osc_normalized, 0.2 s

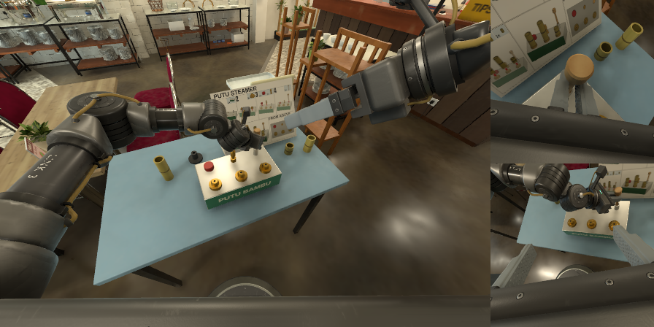R 383 -118 480, 45 58 -68, 68 -71 -16, 110. L 649 -49 180, 65 -39 -65, -51 -86 0, 10. Base. Camera 127 -1 645, 65 0 -76, -1 -100 0

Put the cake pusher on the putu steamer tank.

[0.000, 0.000, 0.000, 0.000, 0.000, 0.000, -0.27, 0.000, 0.000, 0.000, 0.000, 0.000, 0.000, 0.21, 0.000, 0.000, 0.000]
